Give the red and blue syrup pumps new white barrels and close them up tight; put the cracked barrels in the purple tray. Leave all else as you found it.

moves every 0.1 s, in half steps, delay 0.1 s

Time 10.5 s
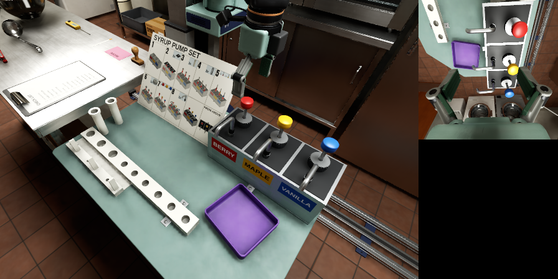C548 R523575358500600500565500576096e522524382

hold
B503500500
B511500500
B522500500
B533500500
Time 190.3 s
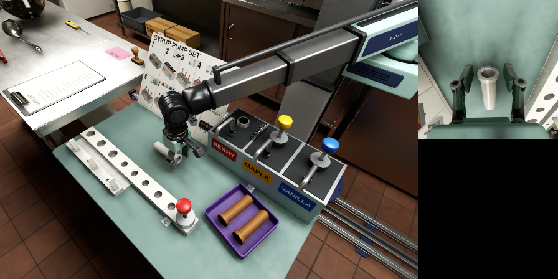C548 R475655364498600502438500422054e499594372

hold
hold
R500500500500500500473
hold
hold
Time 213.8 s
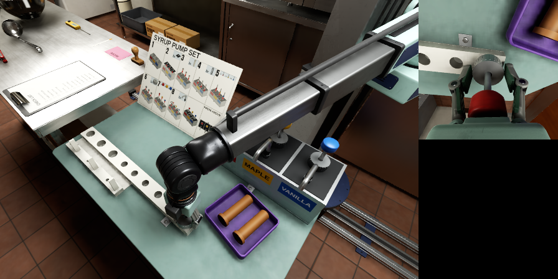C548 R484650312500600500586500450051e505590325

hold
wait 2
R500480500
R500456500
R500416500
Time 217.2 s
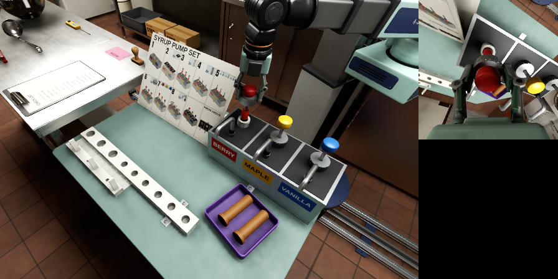C548 R528601381500600500598500482051e551548389

R500580502
R500582502
R500570502
R500552502
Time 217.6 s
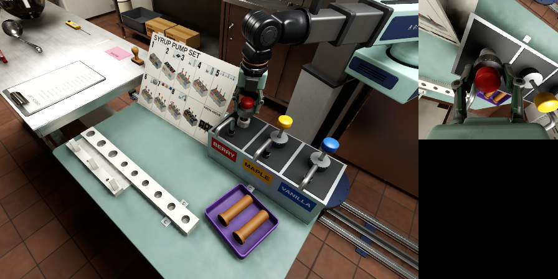C548 R528615381500600500598500482051e552559389

R500536502
R500520500
R500508500
hold
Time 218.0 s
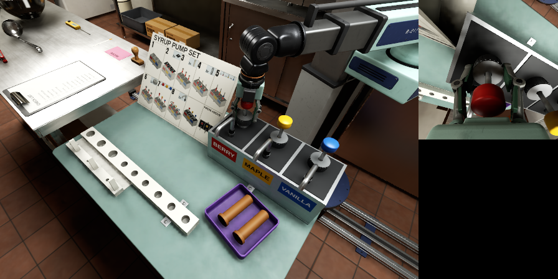C548 R528620381500600500598500482051e551563389

hold
hold
R500500500500524500500
R500500500500554500500
R500502500500594500500
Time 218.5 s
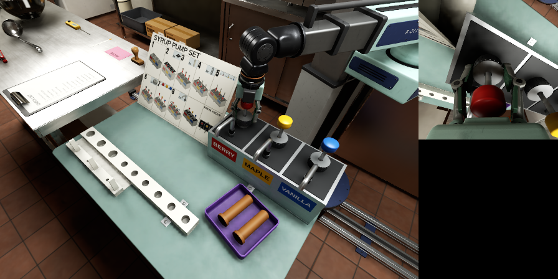C548 R528620381500600500596500471051e551563389

R500502500500622500500
R500502500500640500500
R500502500500648500500
R500502500500650500500
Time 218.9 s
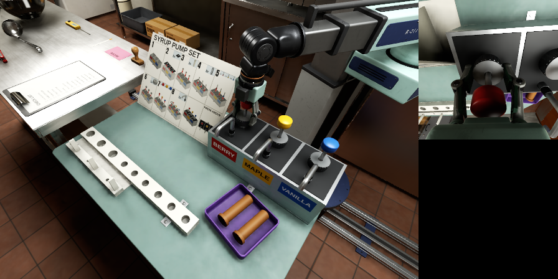C548 R528620381500600500550500414051e551563389

R500502500500652500500
R500502500500652500500
R500502500500652500500
R500502500500650500500
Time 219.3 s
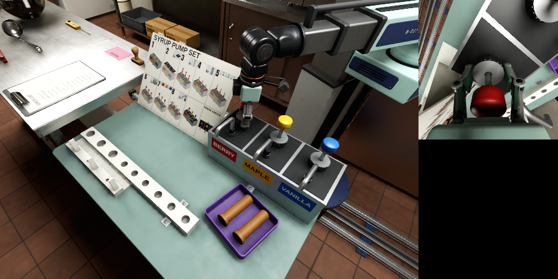C548 R528620381500600500476500403051e551563389

R500502500500650500500
R500502500500650500500
R500502500500652500500
R500502500500652500500
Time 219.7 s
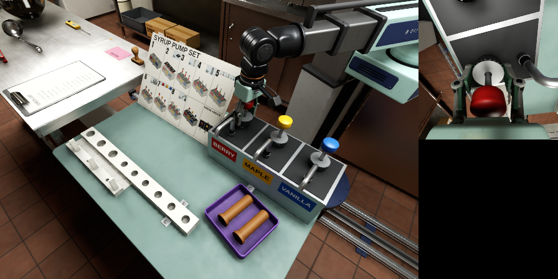C548 R528620381500600500406500466051e551563389

R500502500500652500500
R500502500500652500500
R500502500500648500500
R500502500500626500500
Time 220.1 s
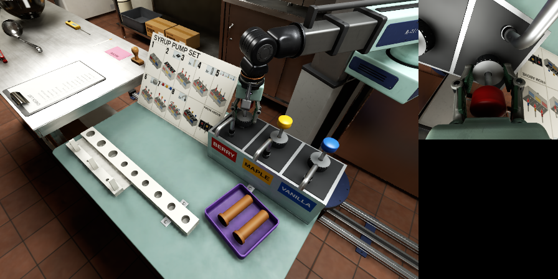C548 R528620381500600500414500551051e552563389

R500502500500598500500
R500500500500560500500
R500500500500530500500
hold
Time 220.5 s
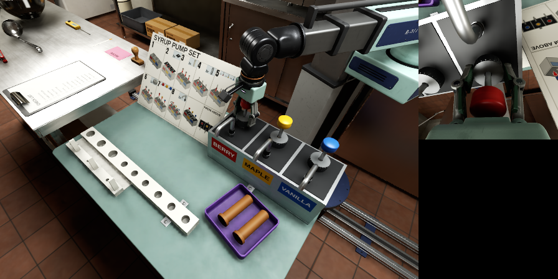C548 R528620381500600500443500582051e552563389

hold
hold
R500502500500476500510
R500502500500448500500
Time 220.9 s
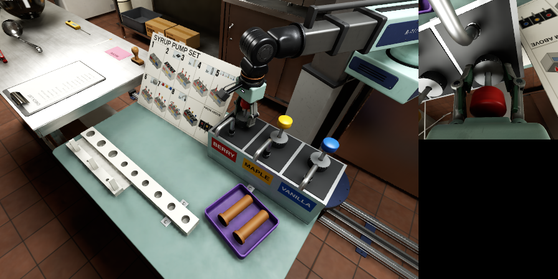C548 R528620381500600500445500583051e552563389

R500502500500408500500
R500500500500378500500
R500500500500360500500
R500500500500352500500
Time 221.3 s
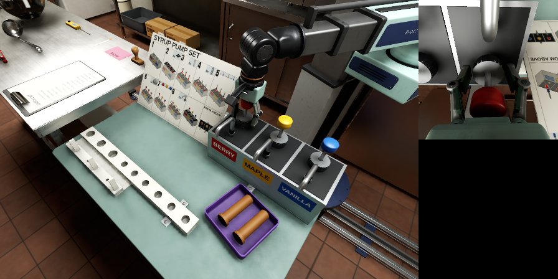C548 R528620381500600500410500543061e552563389

R500500500500350500500
R500500500500348500500
R500500500500348500500
R500500500500348500500
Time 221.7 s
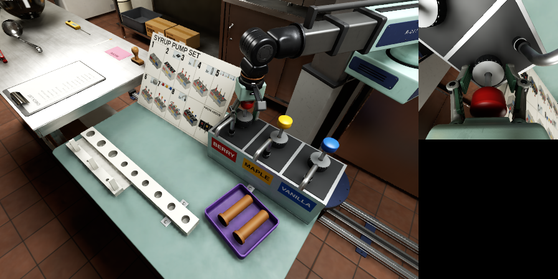C548 R528620381500600500409500459061e552563389

R500500500500350500500
R500500500500350500500
R500500500500350500500
R500500500500348500500
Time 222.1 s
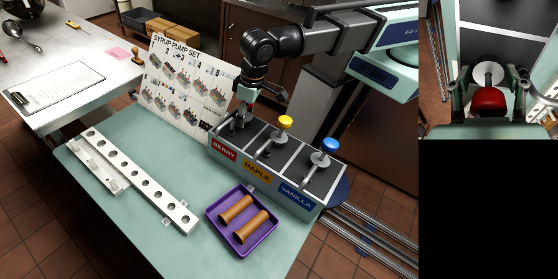C548 R528620381500600500473500404061e552563390

R500500500500348500500
R500500500500348500500
R500500500500350500500
R500500500500354500500
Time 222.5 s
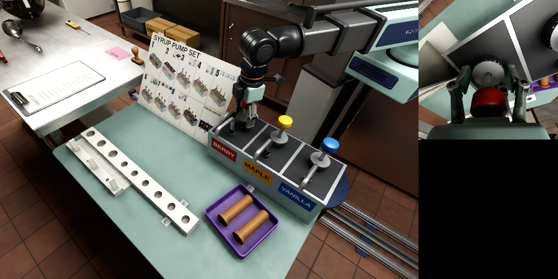C548 R528620381500600500557500418061e551563390

R500500500500374500500
R500500500500400500500
R500500500500438500500
R500500500500474502479
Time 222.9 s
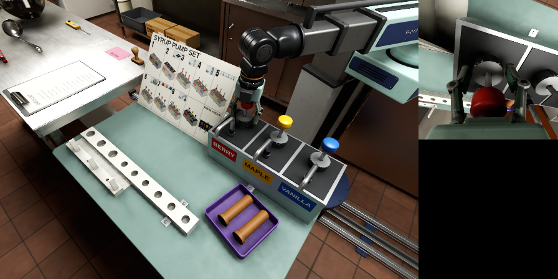C548 R528620381501600500597499474061e551563389

R500500500500516502500
R500500500500550500500
R500500500500590500500
R500500500500620500500
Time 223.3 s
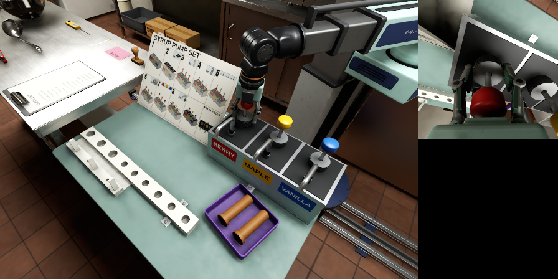C548 R528620381500600500594500465051e552563390

R500500500500642500500
R500500500500648500500
R500500500500652500500
R500500500500652500500
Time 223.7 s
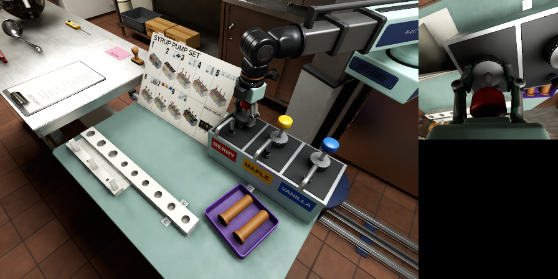C548 R528621381500600500541500409051e552563389

R500500500500652500500
R500500500500650500500
R500500500500650500500
R500500500498650500500
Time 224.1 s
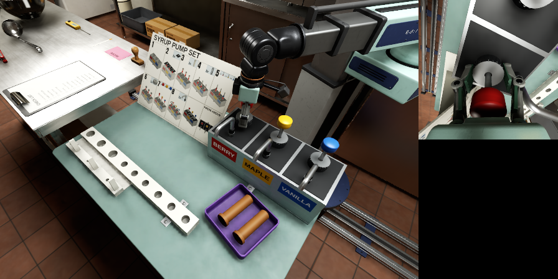C548 R528621381500600500456500410051e552564389

R500500500498652500500
R500500500500652500500
R500500500500652500500
R500500500500652500500
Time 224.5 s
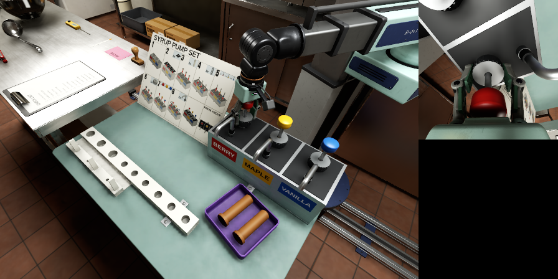C548 R528621381500600500403500477051e551564389

R500500500500652500500
R500500500500648500500
R500500500500626500500
R500500500500598502500
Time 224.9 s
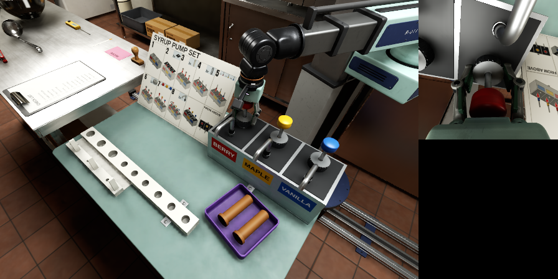C548 R528621381500600500419500559051e551564389

R502500500500560502500
R502500500500530500500
hold
hold
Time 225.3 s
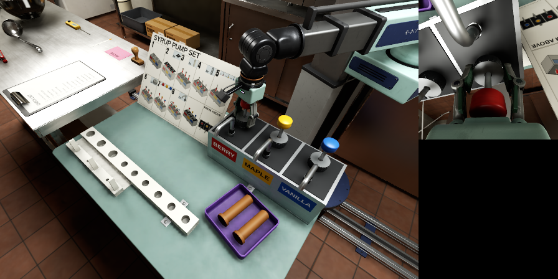C548 R528621381500600500445500583051e551564389

hold
R500500500500476500510
R500500500500448500500
R500500500500408502500
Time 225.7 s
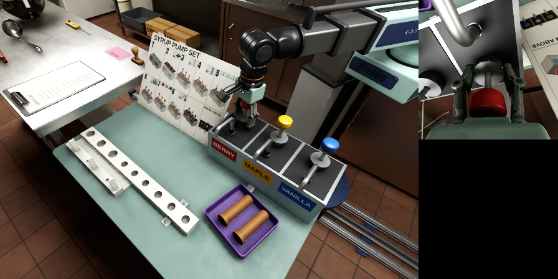C548 R528621381500600500436500577057e551564389

R500500500500378502500
R500500500500358500500
R500500500500352500500
R500500500500350500500
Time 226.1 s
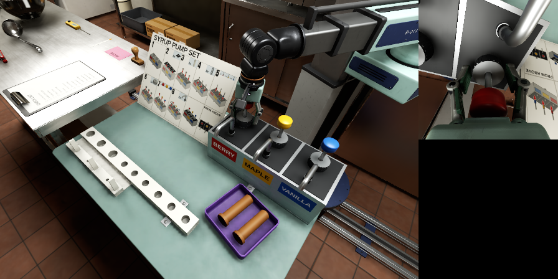C548 R528621381500600500401500513061e552564389

R500500500500350500500
R500500500500348500500
R500500500500348500500
R500500500500348500500
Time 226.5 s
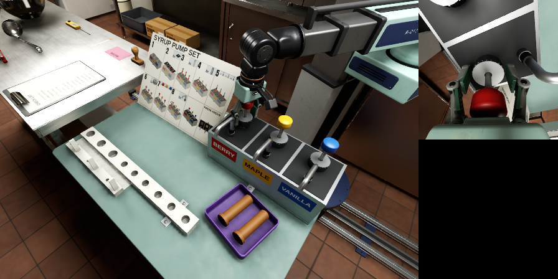C548 R528621381500600500435500424061e552564389

R500500500500350500500
R500500500500350500500
R500500500500350500500
R500500500500348500500
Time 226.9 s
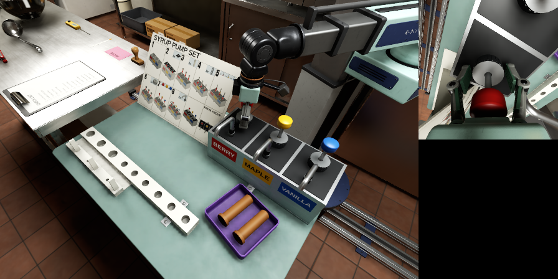C548 R528621381500600500516500401061e552564390

R500500500500348500500
R500500500500348500500
R500500500500354500500
R500500500500374500500
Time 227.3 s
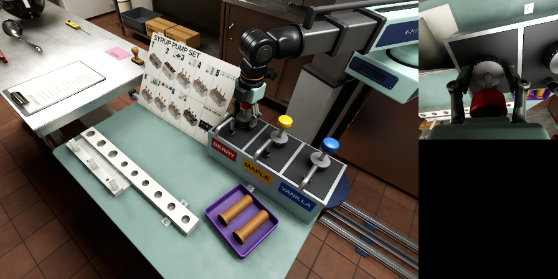C548 R528621381500600500580499440061e551564390

R500500500500400502500
R500500500500438502500
R500500500500474500479
R500500500500516500500
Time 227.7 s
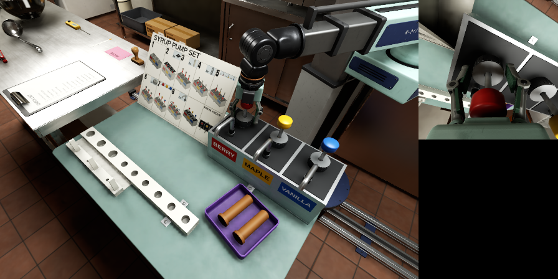C548 R528621381500600500598500480056e552564390

R500500500500550500500
R500500500500590500500
R500500500500622500500
R500500500500642500500
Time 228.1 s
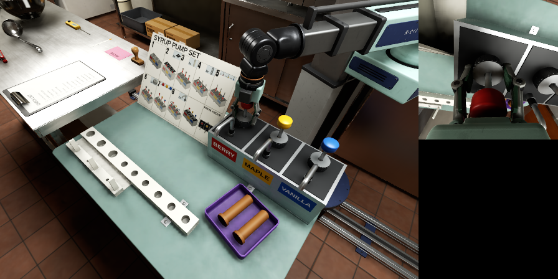C548 R528621381500600500575500434051e552564390

R500500500500648500500
R500500500500650500500
R500500500500650500500
R500500500500652500500
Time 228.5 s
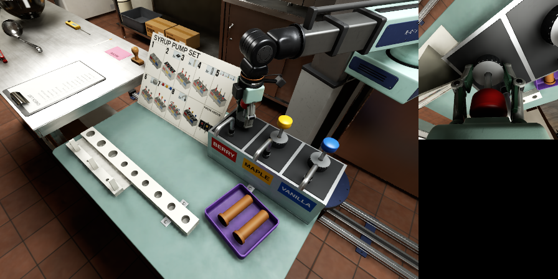C548 R528621381500600500509500400051e552564389

R500500500500652500500
R500500500500652500500
R500500500500652500500
R500500500500650500500
